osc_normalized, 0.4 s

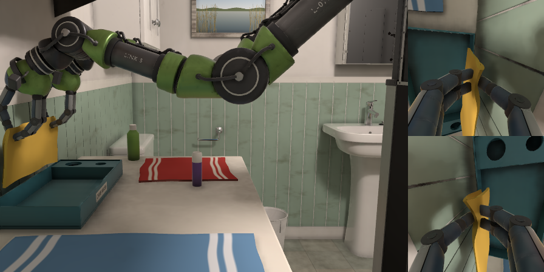R 819 -81 187, 32 0 -95, -95 0 -32, 2, tips 0 -9 145, 12 10 146, -12 10 146. L 819 109 189, 32 0 -95, 95 0 32, 3, tips 0 9 145, 12 -11 146, -12 -11 146. Base. Camera 416 910 318, 1 -99 -17, -100 -1 0

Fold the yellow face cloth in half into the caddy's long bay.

[0.000, 0.000, 0.000, 0.000, 0.000, 0.000, 1.00, 0.000, -0.006, 0.007, 0.000, 0.000, 0.000, 0.000, 0.001, 0.006, 0.000, 0.000, 0.000, 0.000, 0.000, 0.000, 1.00, 0.000, -0.006, -0.001, 0.000, 0.000, 0.000, 0.000, -0.007, 0.000, 0.000, 0.000, 0.000]
